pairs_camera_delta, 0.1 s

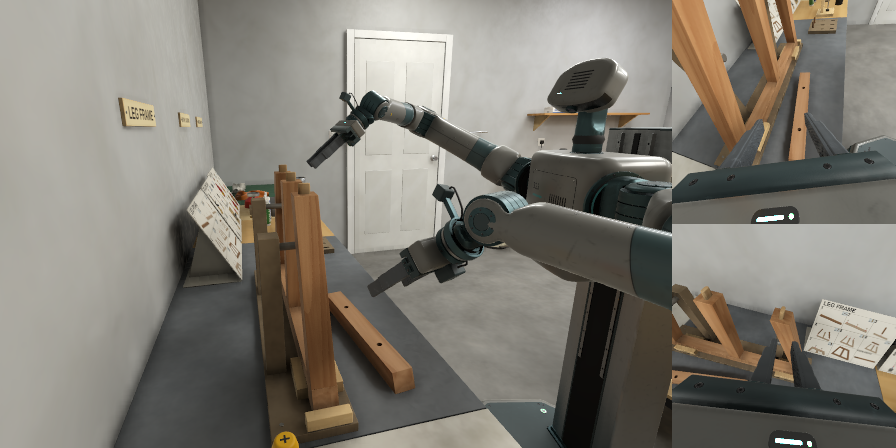R -67 -184 1086, -72 69 -10, -37 -26 89, 26. L 107 116 703, -46 48 74, 80 -13 58, 75. Base. Camera 514, -1 -97 -26

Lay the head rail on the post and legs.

R: position x=+56 y=+27 z=+44 rotation rx=+0.3 ry=-6.7 rz=-2.2 | L: position x=-12 y=+25 z=+56 rotation rx=+0.1 ry=+5.0 rz=+0.5 | base forward=+0 left=+0 turn_left=+0.0
